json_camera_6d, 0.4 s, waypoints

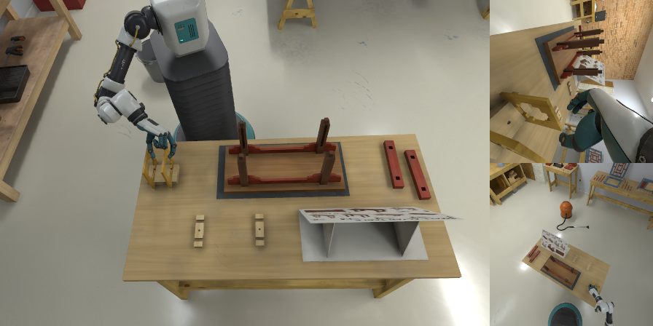R -304 -31 1204, 5 97 24, 100 -3 -6, 47, tips 15 16 125, 23 78 126, 7 78 125, -10 40 66, -22 39 60. Base. Camera 1156, -6 -52 -85
{"arm": {"position": [-0.304, -0.031, 1.204], "rotation": [0.048, -0.247, 0.968, 0.998, -0.035, -0.058], "gripper": 0.047, "thumb": [0.015, 0.016, 0.125], "index": [0.023, 0.078, 0.126], "middle": [0.007, 0.078, 0.125], "ring": [-0.010, 0.040, 0.066], "little": [-0.022, 0.039, 0.060]}, "base": [0.000, 0.000, 0.000]}

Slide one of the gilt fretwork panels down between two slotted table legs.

{"arm": {"position": [-0.305, -0.027, 1.206], "rotation": [0.047, -0.245, 0.968, 0.998, -0.035, -0.057], "gripper": 0.047, "thumb": [0.015, 0.016, 0.125], "index": [0.023, 0.079, 0.126], "middle": [0.007, 0.079, 0.125], "ring": [-0.010, 0.040, 0.066], "little": [-0.021, 0.039, 0.059]}, "base": [0.000, 0.000, 0.000]}
